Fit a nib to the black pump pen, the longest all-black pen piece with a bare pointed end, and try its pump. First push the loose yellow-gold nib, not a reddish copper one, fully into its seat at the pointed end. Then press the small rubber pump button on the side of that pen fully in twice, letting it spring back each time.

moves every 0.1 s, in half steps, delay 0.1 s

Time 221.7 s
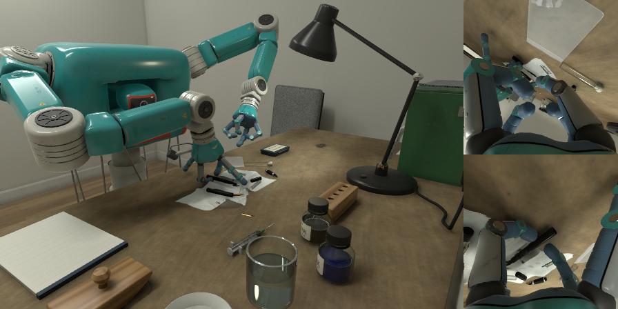C518 R489577437515596525550471582017t500485611i597500608m500515611r404500608e423533381 L508561471474572435527570566006t500500623i520500591m500481591r481500591e536473556

hold
Rt500505500m500496500
hold
Rm500495500
Rt500504500m500495500
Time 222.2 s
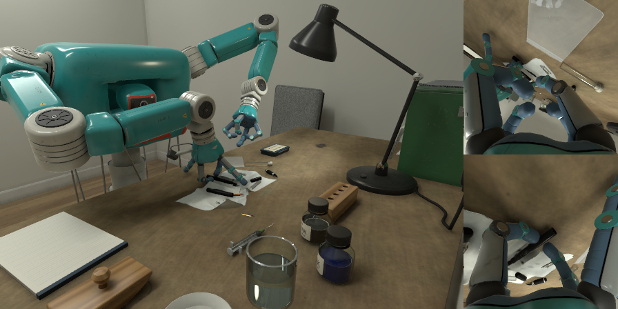C518 R489578437515596524550471582011t500488611i595500610m500513611r404500608e423533381 L508561471474572435527570566006t500500623i520500591m500481591r481500591e536473556

Rt500504500m500495500
Rt500505500m500495500
Rt500501499m500497498
Rt500502497i499500500m500493494r502500502
Rt500503496i496500503m500491492r505500505
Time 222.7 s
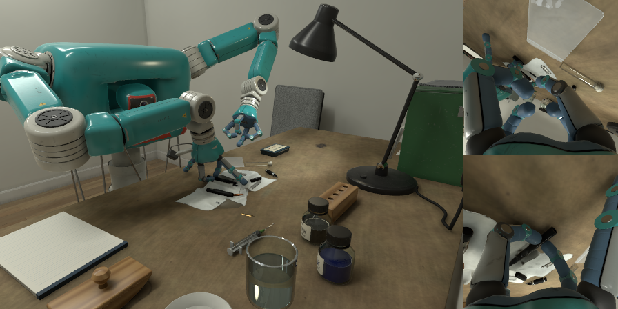C518 R489578437515596525550471582005t500491612i595500610m500510612r404500608e423533381 L508561471474572435527570566006t500500623i520500591m500481591r481500591e536473556

Rt500506496i495500504m500490493r507500505
R499496502t500507496i495500504r506500505
R499490502i497500502r505500504
R500484500i498500501r506500504
R500480500i498500501
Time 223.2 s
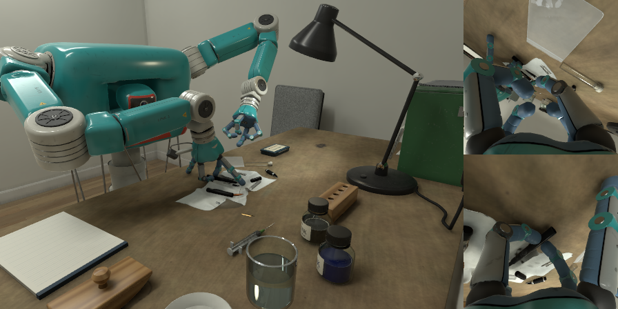C518 R489577438515596525550471582005t500491612i586500617m500510612r411500614e423533381 L508561471474572435527570566006t500500623i520500591m500481591r481500591e536473556

R499476502i497500502
R499474502i495500503r505500503
R499476502r506500503
hold
hold
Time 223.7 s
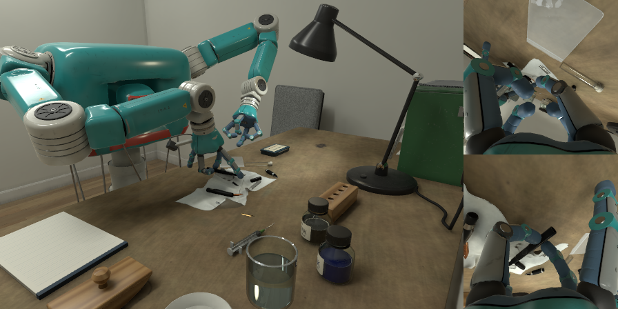C518 R489571438515596525550471582005t500491612i581500620m500510612r418500618e424530380 L508561471474572435527570566006t500500623i520500591m500481591r481500591e536473556

Ri498500501r506500503
Rt500505496m500493495
hold
hold
R495498503
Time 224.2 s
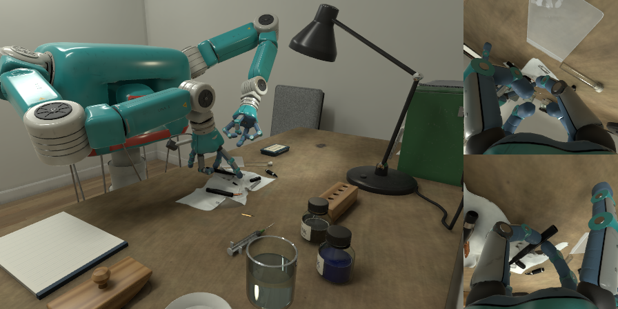C518 R489571438515596525550471582005t500491612i579500621m500510612r421500620e424530380 L508561471474572435527570566006t500500623i520500591m500481591r481500591e536473556

R491498505
R488500506
R487502507
R488502508
R489502507
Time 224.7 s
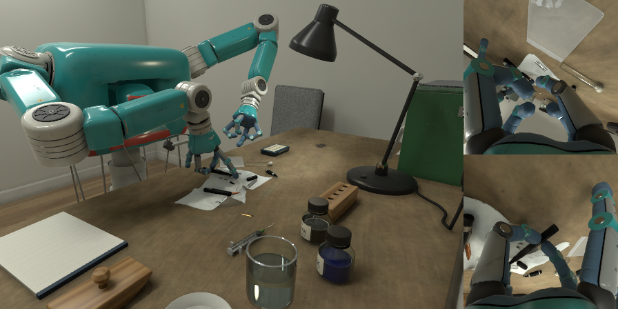C518 R486572439515596525549471582005t500491612i579500621m500510612r421500620e423531380 L508561471474572435527570566006t500500623i520500591m500481591r481500591e536473556

R492500504502500501500
hold
hold
hold
hold
L501502483
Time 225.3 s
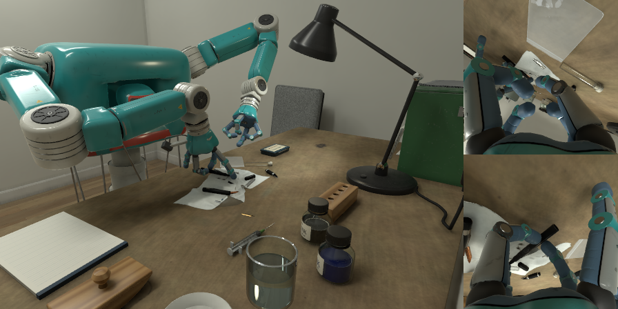C518 R485573440515596525550471582005t500491612i579500621m500510612r421500620e422532380 L508561471474572435527570566006t500500623i520500591m500481591r481500591e536473556

L504506462503500500500
R500498500 L508510442506502499500
L507514427504504498500
L508516412505504497500
L511520409507502498500
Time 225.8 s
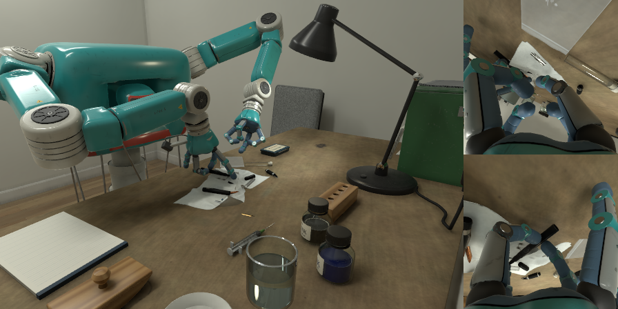C518 R485573439515596525550471582005t500491612i579500621m500510612r421500620e422532380 L509564459474574438529567568006t500500623i520500591m500481591r481500591e538473541

L504524427504502498500
L498530458
L496528482
L493524492
L494518495
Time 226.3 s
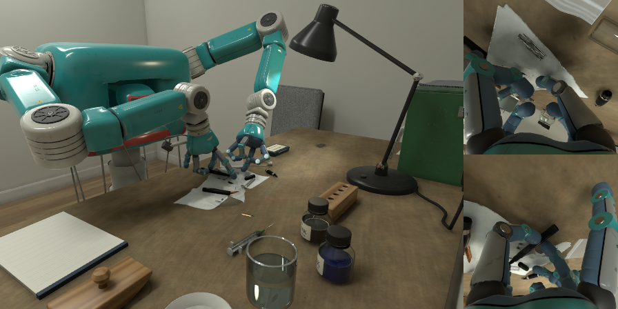C518 R485573440515596525550471582005t500491612i579500621m500510612r421500620e422532380 L510572443474576441531565570006t500500623i520500591m500481591r481500591e537477520

L497514498
hold
L499500502501500498500
hold
L499498502t500501501
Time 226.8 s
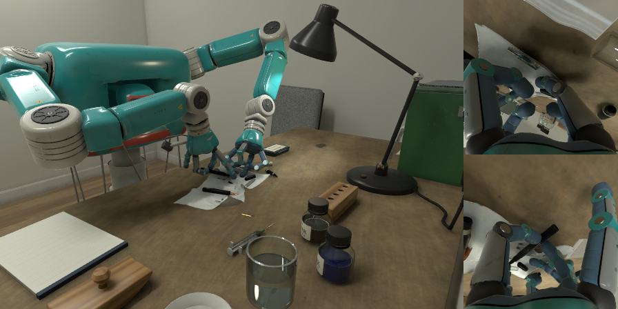C518 R485573439515596525550471582005t500491612i579500621m500510612r421500620e422532380 L509575442474576441531564570005t500499622i520500591m500481591r481500591e539482521

hold
hold
Lt500502502
L499500502t500503502
R496498502
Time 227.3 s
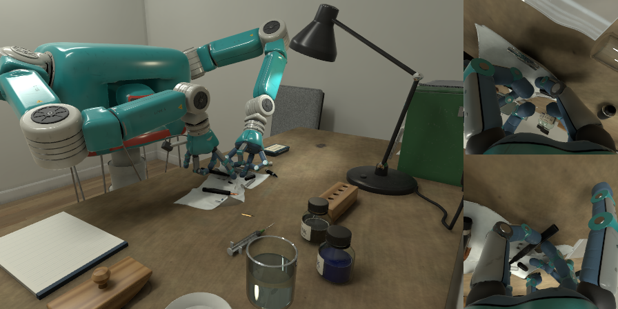C518 R485573439515596525550471582005t500491612i579500621m500510612r421500620e422532380 L509575442474577441531564570004t500499623i520500591m500481591r481500591e539482521

R490500503
R488502503 Lt500504502
R488502503 Lt500505502
R488502503
R486500502
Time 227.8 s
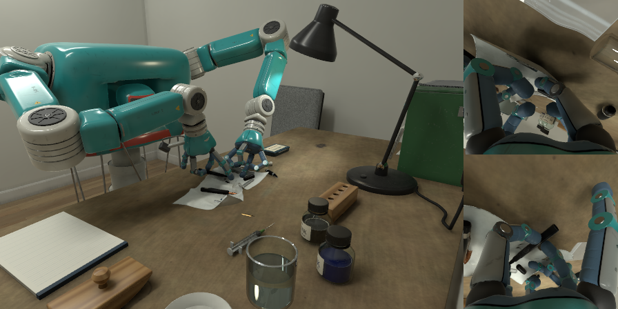C518 R483573440515596525550471582005t500491612i579500621m500510612r421500620e421533379 L509576442474577441531564570004t500498623i520500591m500481591r481500591e539482521

R489500501 Lt500505502
Lt500506503
hold
hold
Lt500506503
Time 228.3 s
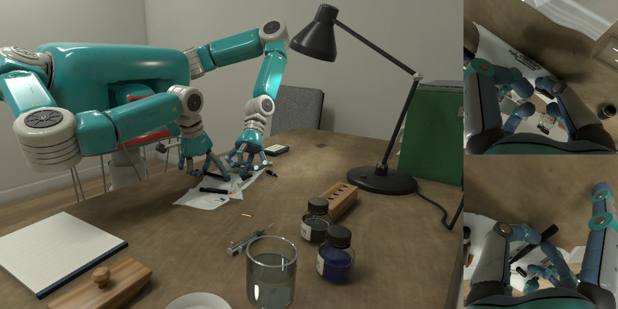C518 R481574440515596525550471582005t500491612i579500621m500510612r421500620e420533378 L509575442474577441531564570005t500499622i520500591m500481591r481500591e539482521

hold
hold
R496496502
R493496502 Lt500507504
R492498501
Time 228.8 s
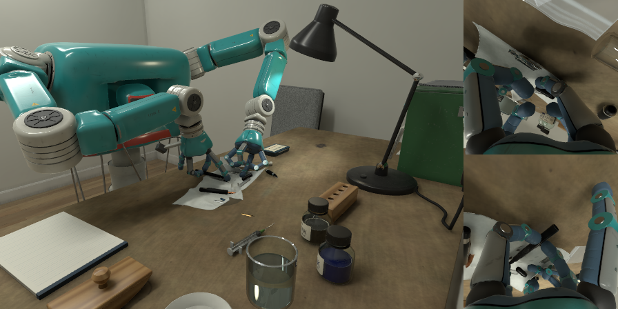C518 R481574440515596525550471582005t500491612i579500621m500510612r421500620e420533378 L509575442474577441531564570005t500499622i520500591m500481591r481500591e539482521

R492498501
R492498501
R492496501
Rt500505497m500492494
Rt500505496m500491493 L502502501
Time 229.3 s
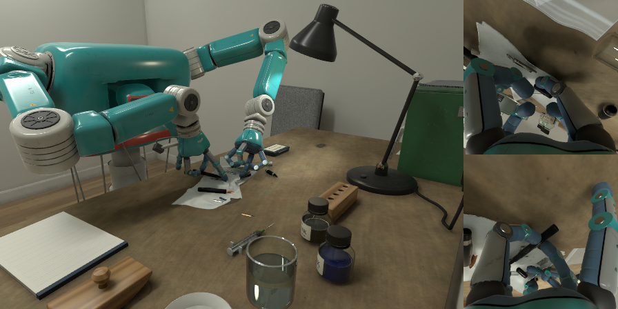C518 R479574440515596525550471582005t500491612i579500621m500510612r421500620e419533378 L509575442474576441531564570005t500499623i520500591m500481591r481500591e539482521

R499498502t500506496i499500500m500490493 Lt500507504
Rr503500502
Ri499500500 Lt500508504
Ri498500501
Ri497500501m500489492r502500501
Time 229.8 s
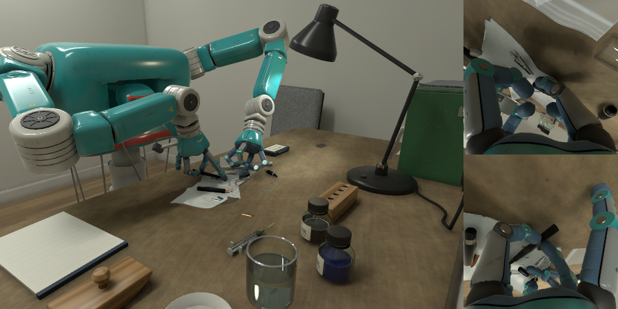C518 R479574440515596525550471582005t500491612i578500621m500510612r421500621e419533378 L509575442474576441531564570005t500499623i520500591m500481591r481500591e539482521

hold
Lt500509503
hold
hold
hold
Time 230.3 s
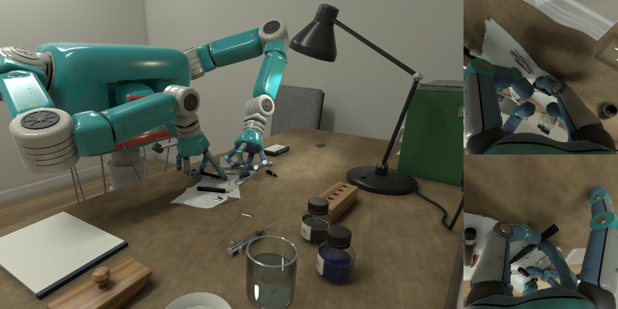C518 R479574440515596525550471582005t500491612i575500622m500510612r421500621e419534378 L509575442474576441531564570006t500500623i520500591m500481591r481500591e539482521

R496496502
R493496502 Lt500508505
R492498501
R493498502
R495498503
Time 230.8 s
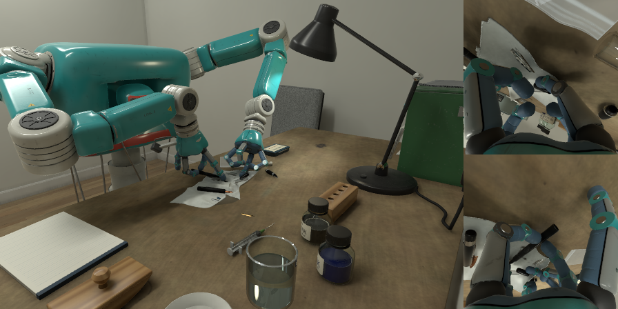C518 R478574441515596525550471582005t500491612i575500622m500510612r421500621e418534377 L509575442474576441531564570006t500500623i520500591m500481591r481500591e539482521

R496498502
R497498500 Lt500509504
hold
hold
L502500501
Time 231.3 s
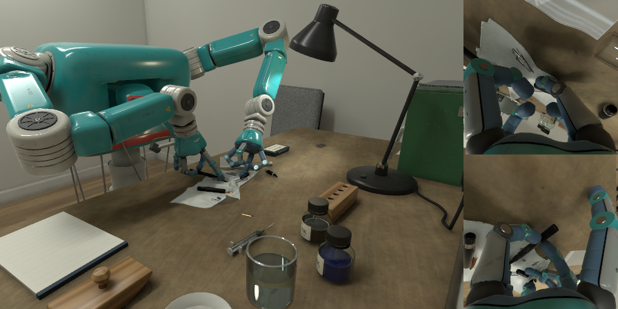C518 R477574441515596525550471582005t500491612i575500622m500510612r421500621e418534377 L509575442474576441531564570006t500500623i520500591m500481591r481500591e539482521

L502498501
L500498503
L500496503
L499492502t500507503
L499490502
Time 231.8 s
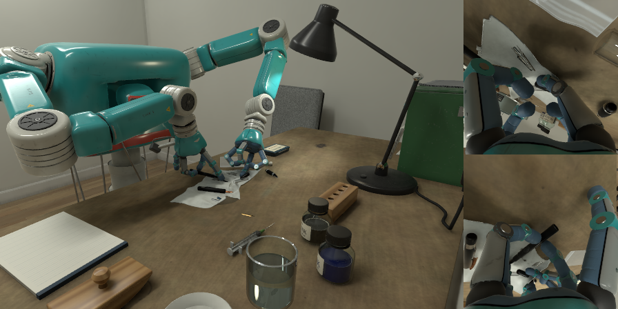C518 R477574441515596525550471582005t500491612i575500622m500510612r421500621e418534377 L509575442474577441531564570008t500502624i520500591m500481591r481500591e539481521

L499488502t500503501
L500484500t500501500
L500480500t500496498
L499478502t500494497
L499478502t500494498
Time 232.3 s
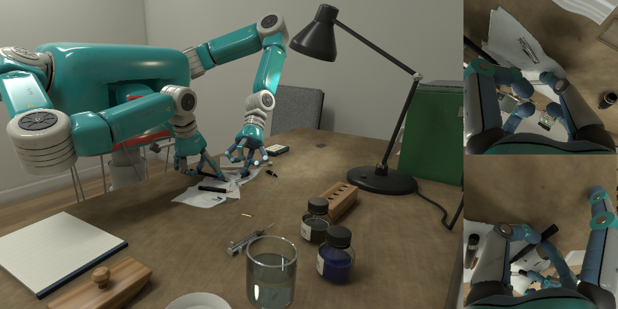C518 R477574441515596525550471582005t500491612i575500622m500510612r421500621e418534377 L509571442474577441531564570012t500506626i520500591m500481591r481500591e537477520

Rt500506494m500490493 L499480502
L497486500t500498499
hold
L500498500
L500498500
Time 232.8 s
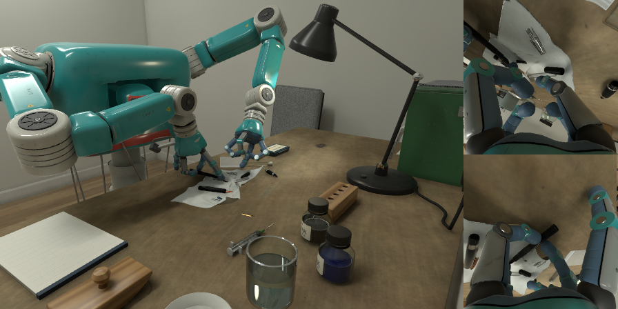C518 R477574441515596525550471582005t500491611i575500622m500510612r421500621e418534377 L509568442474577441531564570006t500500623i520500591m500481591r481500591e535472519

R497496500 L498496503
R496492502498502499500 L498494516
R496488502497506500500 L498492532
R493484502496510502500 L500488548497500500500
R493480502498512503500 L497484562
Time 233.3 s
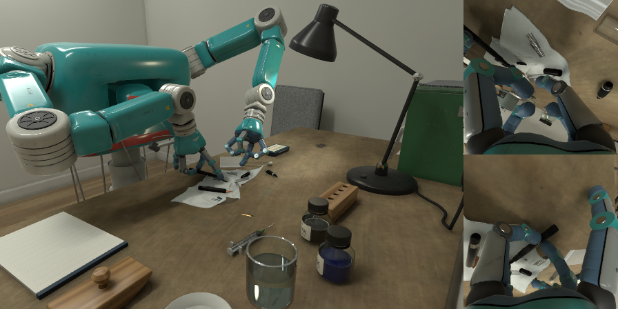C518 R477573441515596524551471581005t500491611i575500622m500510612r421500621e418533377 L509568444474577441531564570006t500500623i520500591m500481591r481500591e536472523

R493478502496516505500 L497482574497500500500
R492478501495522506500 L497480582
R493484502497528510500 L496482579499500502500
R494492501497532513500 L495482567
R497498498499534514500 L496486553499500502500
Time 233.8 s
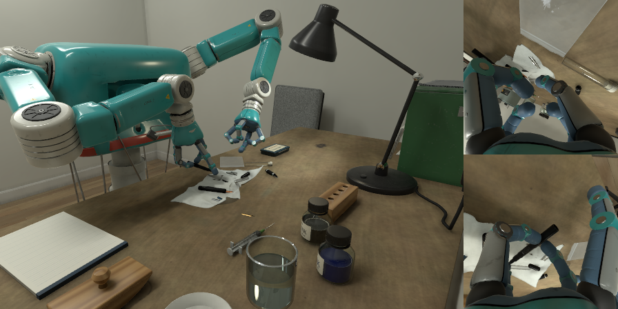C518 R475568441514597518564477573005t500491611i575500622m500510612r421500621e421530378 L509564463474575439531566569006t500500623i520500591m500481591r481500591e536470544

R497498498499534514500 L496492538497500500500
R497498498499534514500 L497496520
R497498498499534514500 L498498509
R498498496499534514500
R497498498499534514500
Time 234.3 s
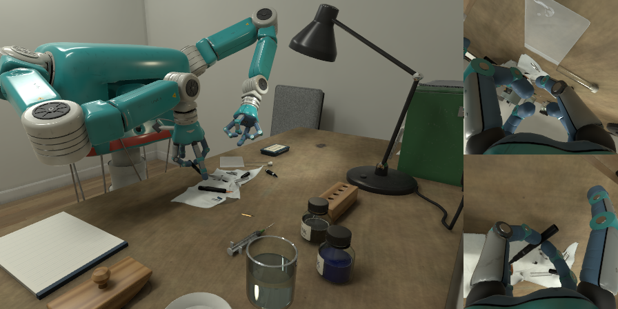C518 R474568440506599514587488548005t500491611i575500622m500510612r421500621e423530380 L508562474473574438530567567006t500500623i520500591m500481591r481500591e534468553

R497498498497534513500
R497498498497532513500
R497496498500532513500e508490503
R498496499500534513500e507474495
R497498498499534514500
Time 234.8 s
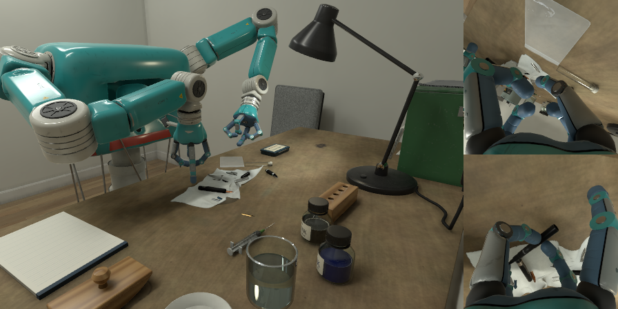C518 R473568439496599512599502515005t500491611i575500622m500510612r421500621e425529382 L508562474473574438530567568006t500500623i520500591m500481591r481500591e534468553

R497498498499534514500
R497498498499534514500
R497498498499534514500
R497498498499534514500
R497498498499534514500e502486497
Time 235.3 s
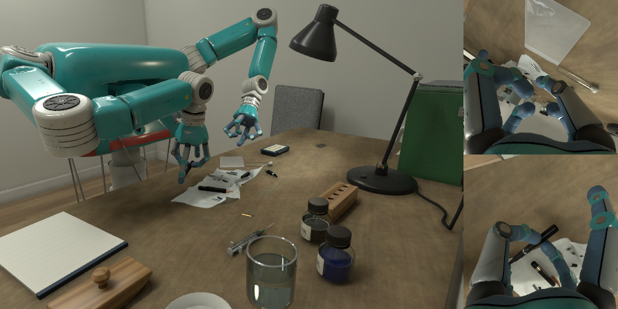C518 R473568438487598514597516483005t500491611i575500622m500510612r421500621e427527382 L508562474473574438530567568006t500500623i520500591m500481591r481500591e534468553

R497498498498534512500t500506496e503474492
R497496498498534512500
R497498498499534514500
R497498498499532514500
R497498498500530513500
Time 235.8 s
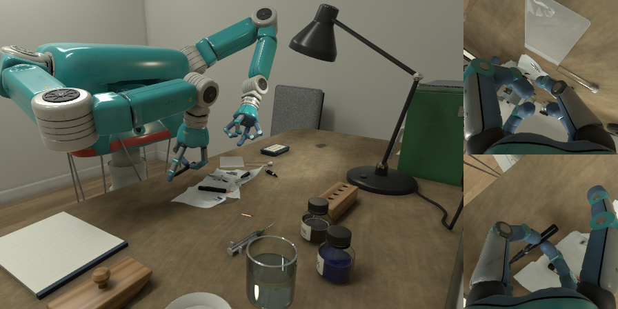C518 R472569437479596518584527452005t500491612i575500622m500510612r421500621e427525381 L508562474473574438530567568006t500500623i520500591m500481591r481500591e534468553

R497502498500526510500
R498514499498516506500
R497524500499506502500
R499524502
R500520500500500500500
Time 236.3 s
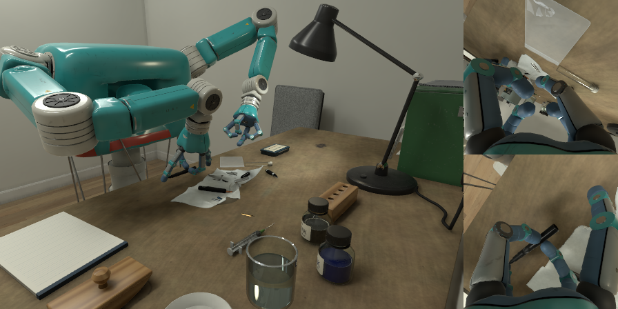C518 R471572437476595521571532437005t500491612i575500622m500509612r421500621e427527381 L508562474473574438530567568006t500500623i520500591m500481591r481500591e534468553

R500510500
hold
R497498500
hold
hold
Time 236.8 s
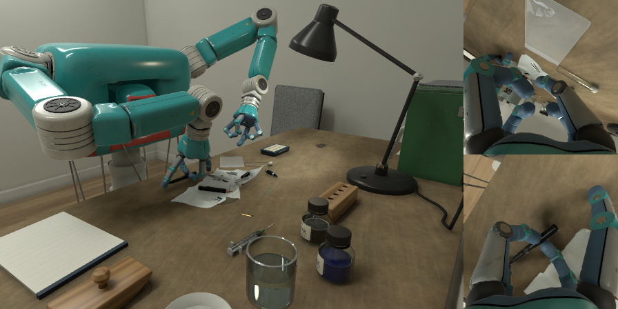C518 R472575436475595521571533437005t500491612i575500622m500509612r421500621e426528382 L508562474473574438530567568006t500500623i520500591m500481591r481500591e534468553

hold
R500500500505500504500
R502504501507500508500
R502504501505500507500
R499504502
R499502502
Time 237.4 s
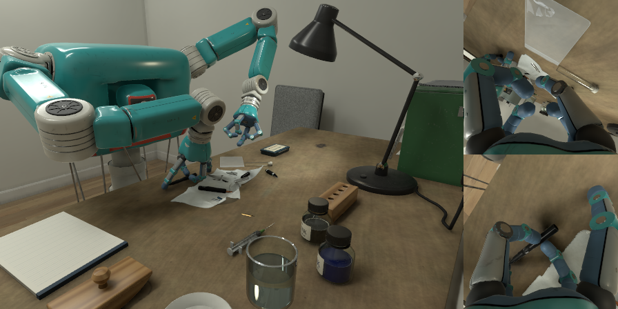C518 R472576436472593525569537438005t500491612i575500622m500509612r421500621e426530383 L508562474473574438530567568006t500500623i520500591m500481591r481500591e534468553

R499502502
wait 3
R499502502
R499504502
R500506500
R500506500 L500498500
hold
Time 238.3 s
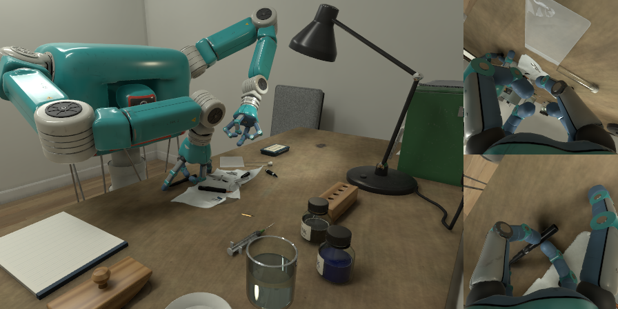C518 R472577437472593525570538439005t500491612i576500621m500509612r420500620e426530383 L508562474473574438530567568006t500500623i520500591m500481591r481500591e534468553

hold
hold
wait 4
R499504502t500505497m500492495r502500501
Rt500502499m500497498r501500500
Rt500499500i501500500m500501500r500500501
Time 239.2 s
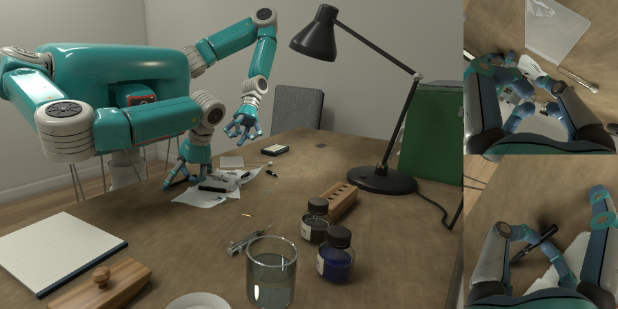C518 R472577437472593525569538439005t500491612i576500621m500509612r420500620e426530383 L508562474473574438530567568006t500500623i520500591m500481591r481500591e534468553

Rt500497500i501500500m500502500r500500501
R498502499t500496500i499500500m500504500
Rt500495500i499500500m500505500r501500500
Ri500500499m500505500r500500499
Ri500500501m500505501
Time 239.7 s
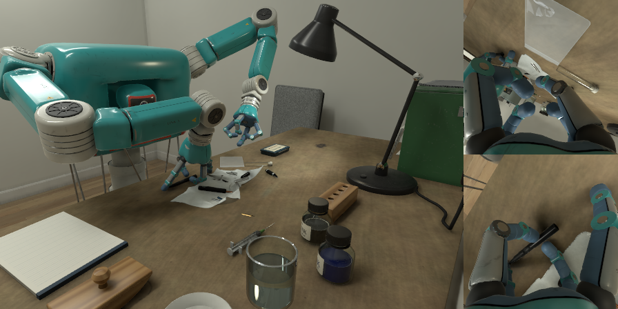C518 R472577437472593525569538439010t500487612i577500621m500511611r419500620e426530383 L508562474473574438530567568006t500500623i520500591m500481591r481500591e534468553

Ri500500501
R499502502i499500501m500504502r498500498
Ri499500500m500504502r498500498
Ri500500499m500504502r498500497
Ri499500500m500504502
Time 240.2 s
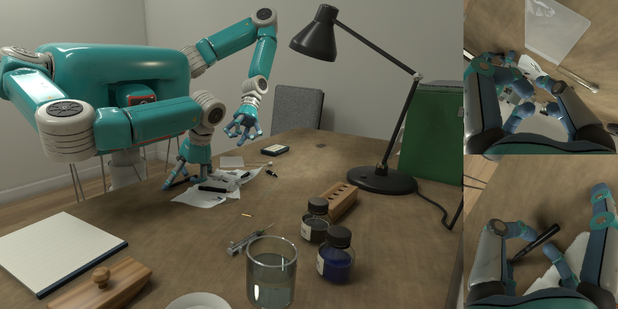C518 R472577436472593525569537438014t500485612i578500621m500513611r421500621e426530383 L508562474473574438530567568006t500500623i520500591m500481591r481500591e534468553

Rm500505502r498500497
Rr499500497
Ri498500501r499500500
R500492500m500505503r500500501
R500482500
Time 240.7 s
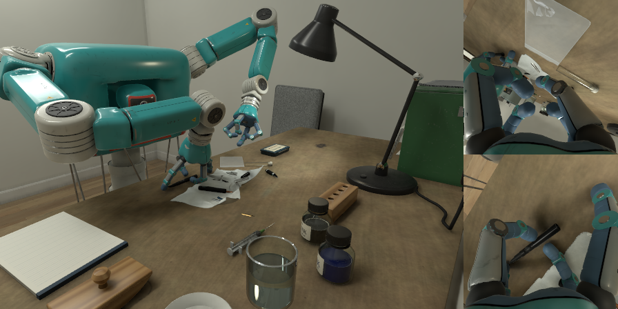C518 R472577437472593525569537438015t500485612i578500620m500514610r419500618e426530383 L508562474473574438530567568006t500500623i520500591m500481591r481500591e534468553

R500474500500498500500i502500499m500502502r499500500
R500470500497498498500i511500494m500498499r493500496
R500466497495494493500t500501499i512500493m500496498r490500494
R502462494493488489500i515500491r489500492
R507456488490482487500i511500493r492500493
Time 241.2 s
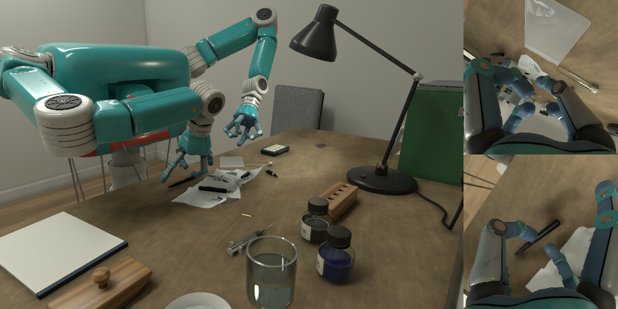C518 R472571436474594522572535439017t500485612i584500617m500516612r413500616e427527382 L508562474473574438530567568006t500500623i520500591m500481591r481500591e534468553

R511456483490478484500i508500494e508452493
R516468480493472487500r498500498e506446492
R519484476496466492500i502500498e505462497
R521492473498466493500i503500497r498500498
R520494472498466493500
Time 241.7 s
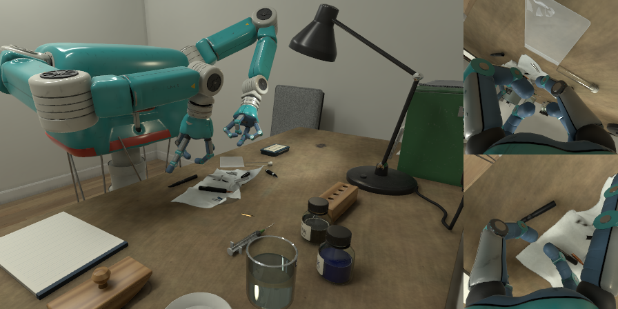C518 R476562431481598511587522456014t500486611i594500611m500514611r409500613e429515380 L508562474473574438530567568006t500500623i520500591m500481591r481500591e534468553

R520494472498466493500
R521494473501466493500r496500497
R521492473501464493500
R520492472498464493500
R520494472498466493500r497500497
